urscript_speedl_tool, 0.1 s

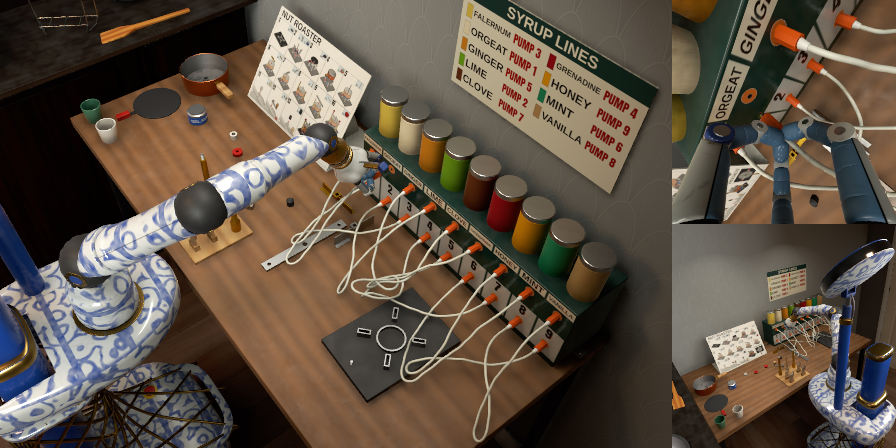R 79 1163 1142, 46 82 34, -66 57 -49, 2, tips 0 -8 129, 9 1 134, -9 1 134. Base. Camera 1324, 0 76 65, 100 0 0

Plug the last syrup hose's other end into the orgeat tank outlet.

speedl(in_tool([0.000, 0.000, 0.000, 0.00, 0.00, 0.00]), a=5)
rq_move(246)
set_thumb([0.000, 0.000, 0.000])
set_index([0.000, 0.000, 0.000])
set_middle([0.000, 0.000, 0.000])
set_base([0.000, 0.000, 0.00])
